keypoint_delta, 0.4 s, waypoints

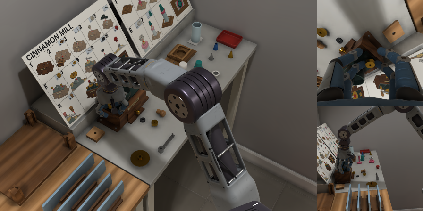R -163 1105 950, -5 98 20, -96 0 -26, 34, tips 18 -25 147, 18 25 147, -18 17 146, -18 -18 146. Camera 1194, 0 75 66, 100 -1 0

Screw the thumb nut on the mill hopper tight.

R464499506531500451553500535t500501500i500500500m500483493r500516493
